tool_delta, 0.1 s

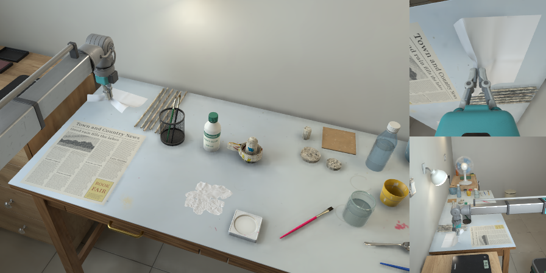R -311 784 1053, 1 100 0, 38 0 92, 2. Camera 843, 2 68 74, 100 -3 0

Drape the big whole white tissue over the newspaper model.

R500500472500500500503
